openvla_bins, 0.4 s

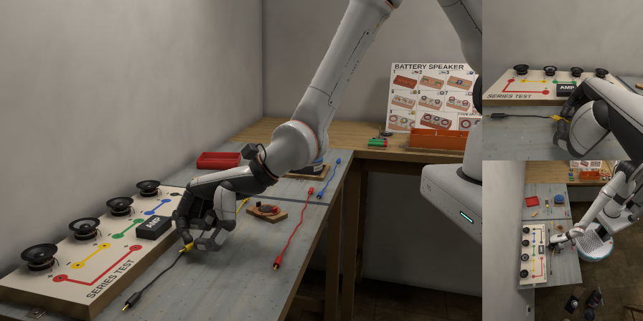R -95 169 860, -35 93 -6, -75 -24 61, 0, tips 25 51 154, 26 78 157, 9 63 95, -14 59 85, -31 58 77. Base. Camera 1232, -2 -96 -29

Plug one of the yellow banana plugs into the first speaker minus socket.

128 124 126 132 124 130 0 128 129 128 128 126 128 128 128 128 128 129 127 128 128 127 128 128 128
